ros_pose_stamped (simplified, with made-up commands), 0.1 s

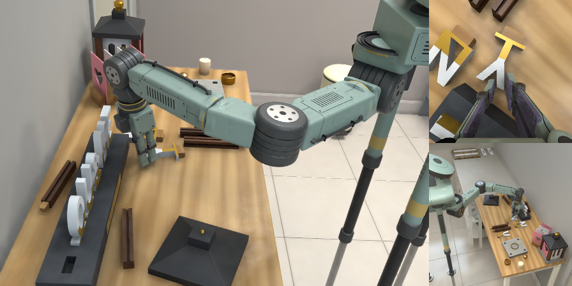R 760 13 824, -14 -11 -98, -60 80 0, 21. Base. Camera 673 947 1489, -7 -83 -55, -100 4 7
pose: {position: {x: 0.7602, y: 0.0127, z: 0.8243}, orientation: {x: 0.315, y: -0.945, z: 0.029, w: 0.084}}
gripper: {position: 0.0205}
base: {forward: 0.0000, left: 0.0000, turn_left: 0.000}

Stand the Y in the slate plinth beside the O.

pose: {position: {x: 0.7602, y: 0.0127, z: 0.8223}, orientation: {x: 0.315, y: -0.945, z: 0.030, w: 0.082}}
gripper: {position: 0.0000}
